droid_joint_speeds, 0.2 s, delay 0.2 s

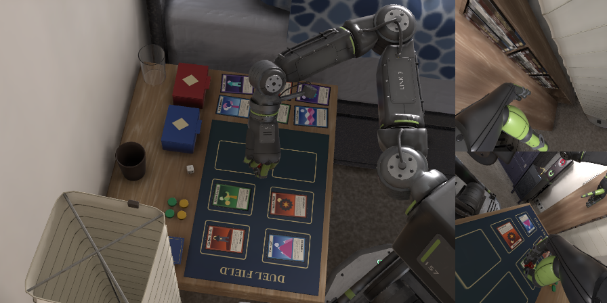R joints 70 132 -74 121 134 -67 -85, 199 -467 743, 14 -13 -98, 45 89 -5, 5, tips 15 35 123, 23 51 124, 6 59 125, -10 43 56, -22 42 51. L joints 94 -7 -57 60 43 -100 53, 584 -74 876, 0 0 -100, -100 0 0, 96, tips 15 12 123, 21 -106 124, 4 -106 125, -13 -107 122, -28 -104 102. Torso joints 138. Camera 696 18 1997, -32 -38 -87, -80 60 2

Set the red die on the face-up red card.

[-0.01, 0.08, -0.22, 0.55, -0.23, 0.41, 0.16, 1.00, 0.000, 0.000, 0.000, 0.000, 0.000, 0.000, 0.000, 0.000, 0.000, 0.000, 0.000, 0.000, 0.000, 0.000, 0.000, 0.00, 0.00, 0.00, -0.01, 0.00, 0.00, 0.00, 0.00, 0.000, 0.000, 0.000, 0.000, 0.000, 0.000, 0.000, 0.000, 0.000, 0.000, 0.000, 0.000, 0.000, 0.000, 0.000, 0.000]
